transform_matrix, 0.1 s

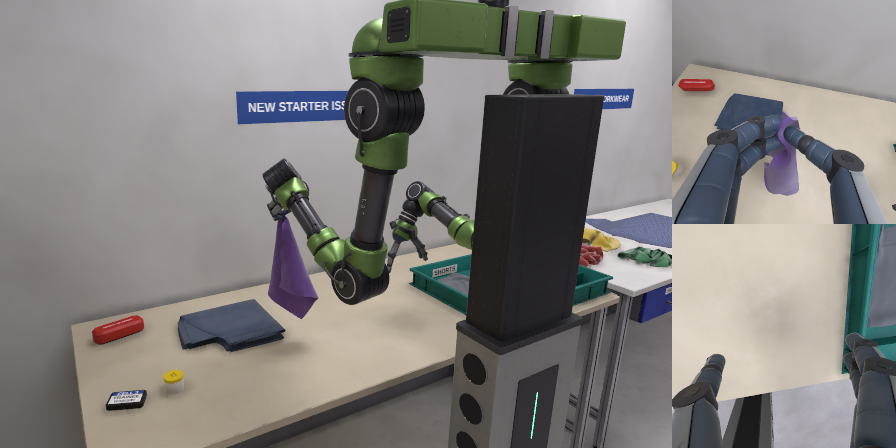R 509 -202 228, 5 -14 -99, 0 -99 14, 126, tips 0 -75 146, 12 74 146, -12 74 147. L 589 219 436, 74 0 -67, 6 -100 6, 0, tips 0 8 142, 12 -10 145, -12 -7 144. Base. Camera -717 793 815, 83 -49 -28, -51 -86 0
right matrix: 0.999 -0.003 0.045 0.509 0.004 -0.990 -0.139 -0.202 0.045 0.139 -0.989 0.228; gripper: 0.126; thumb: 0.000 -0.075 0.146; index: 0.012 0.074 0.146; middle: -0.012 0.074 0.147
left matrix: 0.665 0.058 0.745 0.589 0.087 -0.996 0.001 0.219 0.742 0.064 -0.667 0.436; gripper: 0.000; thumb: 0.000 0.008 0.142; index: 0.012 -0.010 0.145; middle: -0.012 -0.007 0.144
base: 0.000 0.000 0.000

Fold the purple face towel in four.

right matrix: 0.999 -0.002 0.045 0.509 0.004 -0.990 -0.142 -0.199 0.045 0.142 -0.989 0.228; index: 0.012 0.074 0.147
left matrix: 0.665 0.057 0.745 0.590 0.088 -0.996 -0.002 0.222 0.742 0.067 -0.667 0.435; thumb: 0.000 -0.005 0.136; index: 0.012 0.003 0.140; middle: -0.012 0.002 0.140
base: 0.000 0.001 0.000
